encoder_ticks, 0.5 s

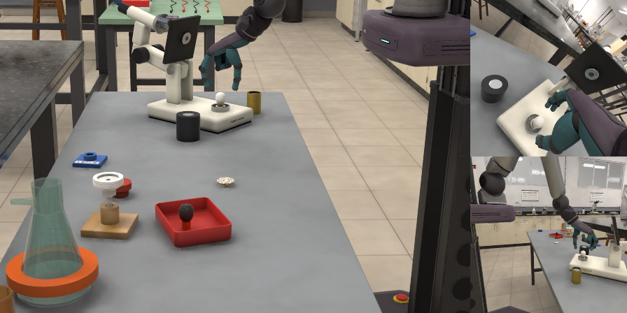R joints 52 48 18 120 17 -25 -28, 436 -247 105, 0 0 -100, 83 -56 0, 56, tips 15 12 125, 24 82 126, 6 84 125, -10 41 59, -22 40 54. Torso joints 775. Camera 786 1499 529, -20 -92 -33, -98 21 1
2637,2593,2249,3415,2237,1766,1734,56,15,12,125,24,82,126,6,84,125,-10,41,59,-22,40,54,775

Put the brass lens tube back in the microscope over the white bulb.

2797,2571,2232,3450,2174,1760,1787,61,15,9,124,24,84,125,6,85,125,-10,40,65,-22,40,58,775
